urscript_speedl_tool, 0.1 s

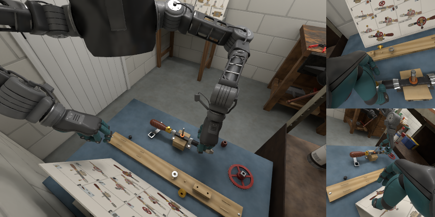R -217 422 256, 0 100 0, 100 0 5, 42, tips 15 18 124, 24 76 125, 6 76 125, -10 40 66. L 154 541 306, -12 98 16, 20 -14 97, 15, tips 17 -26 107, 17 -68 107, 6 -44 74, -10 -41 66. Base. Camera 614, 1 73 68, 100 -1 0

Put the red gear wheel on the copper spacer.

speedl(in_tool([0.000, 0.000, 0.000, 0.00, 0.00, 0.00]), a=5) # right
rq_move(142) # right
set_thumb([0.000, 0.000, 0.000]) # right
set_index([0.000, 0.000, 0.000]) # right
set_middle([0.000, 0.000, 0.000]) # right
set_ring([0.000, 0.000, 0.000]) # right
speedl(in_tool([0.000, 0.000, 0.000, 0.00, 0.00, 0.00]), a=5) # left
rq_move(215) # left
set_thumb([0.000, 0.000, 0.000]) # left
set_index([0.000, 0.000, 0.000]) # left
set_middle([0.000, 0.000, 0.000]) # left
set_ring([0.000, 0.000, 0.000]) # left
set_base([0.000, 0.000, 0.00])
